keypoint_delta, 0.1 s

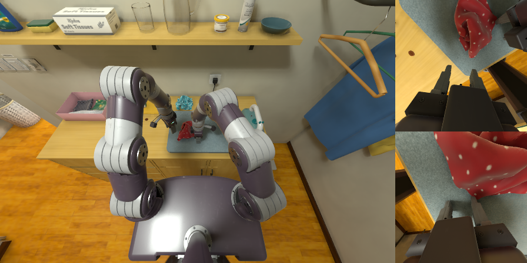R 5 751 428, 0 100 -4, -1 4 100, 46. L -157 648 437, 0 100 0, 65 0 -76, 46. Base. Head 0 57. Camera 1679, 0 84 54, 100 0 0

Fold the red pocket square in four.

R504501495501500505501500496 L500500500 B500500500
